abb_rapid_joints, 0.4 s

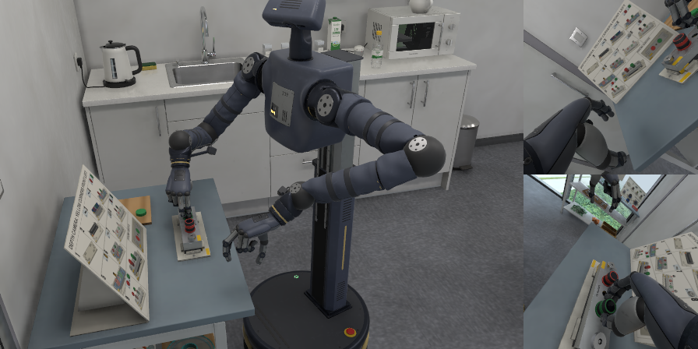R joints 31 26 -45 111 -132 75 172, 459 -31 77, 0 0 -100, 48 88 0, 21, tips 15 28 124, 23 65 125, 6 64 125, -10 43 56, -22 42 51. L joints 22 91 -56 133 1 -34 69, 439 329 122, 34 10 -94, -89 36 -29, 66, tips 15 -6 125, 24 -87 125, 7 -87 125, -10 -40 66, -21 -39 59. Torso joints 745. Base. Camera 873 1213 897, -43 -77 -48, -87 50 -2
T_ROB_R: MoveAbsJ [30.6,26.3,-44.7,111.2,-132.5,74.6,172.2], vmax, fine, tool0;
T_ROB_R: g_MoveTo 21.4;
T_ROB_R: Set_thumb [14.6,28.1,124.2];
T_ROB_R: Set_index [23.4,64.6,125.1];
T_ROB_R: Set_middle [6.5,64.4,124.7];
T_ROB_R: Set_ring [-10.3,42.6,56.1];
T_ROB_R: Set_little [-21.9,41.7,51.0];
T_ROB_L: MoveAbsJ [21.6,90.5,-56.3,132.7,1.2,-34.3,69.2], vmax, fine, tool0;
T_ROB_L: g_MoveTo 65.7;
T_ROB_L: Set_thumb [15.3,-6.1,124.5];
T_ROB_L: Set_index [24.1,-86.8,125.4];
T_ROB_L: Set_middle [6.9,-86.8,125.4];
T_ROB_L: Set_ring [-9.8,-40.1,65.7];
T_ROB_L: Set_little [-21.2,-38.7,59.4];
Set_torso [745.2];
Set_base [0.0,0.0,0.0];

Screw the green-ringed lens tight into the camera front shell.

T_ROB_R: MoveAbsJ [19.1,14.1,-31.5,114.4,-149.2,85.0,172.4], vmax, fine, tool0;
T_ROB_R: g_MoveTo 6.2;
T_ROB_R: Set_thumb [17.7,47.9,117.7];
T_ROB_R: Set_index [21.9,55.6,122.4];
T_ROB_R: Set_middle [6.4,57.6,122.0];
T_ROB_R: Set_ring [-10.6,42.1,55.9];
T_ROB_R: Set_little [-21.2,41.0,51.2];
T_ROB_L: MoveAbsJ [21.7,90.4,-56.2,132.8,1.6,-34.5,68.8], vmax, fine, tool0;
T_ROB_L: g_MoveTo 65.8;
T_ROB_L: Set_thumb [15.4,-6.4,124.5];
T_ROB_L: Set_index [24.0,-86.2,125.3];
T_ROB_L: Set_middle [6.8,-87.0,125.4];
T_ROB_L: Set_ring [-9.8,-40.2,65.8];
T_ROB_L: Set_little [-20.9,-38.7,59.5];
